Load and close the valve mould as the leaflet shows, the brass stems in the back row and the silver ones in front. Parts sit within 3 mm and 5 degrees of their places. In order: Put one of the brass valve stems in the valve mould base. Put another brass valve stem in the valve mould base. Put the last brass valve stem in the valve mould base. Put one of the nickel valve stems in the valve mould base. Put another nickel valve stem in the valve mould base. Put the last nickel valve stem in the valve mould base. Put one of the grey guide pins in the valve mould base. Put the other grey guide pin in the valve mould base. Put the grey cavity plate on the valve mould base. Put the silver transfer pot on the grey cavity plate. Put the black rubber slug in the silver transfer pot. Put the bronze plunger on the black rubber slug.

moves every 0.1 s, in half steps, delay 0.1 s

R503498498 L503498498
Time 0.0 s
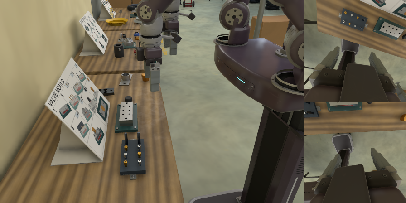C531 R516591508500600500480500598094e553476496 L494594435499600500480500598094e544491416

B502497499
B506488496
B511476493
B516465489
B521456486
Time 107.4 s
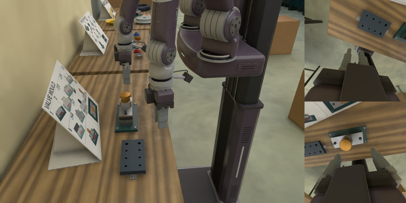C531 R468620501500600500493500600094e498503519 L501615406499600500476500597026e515490418

hold
hold
hold
hold
hold
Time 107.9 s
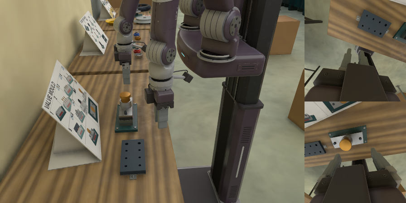C531 R468620501500600500493500600094e498503519 L501615406499600500476500597026e515490418

done
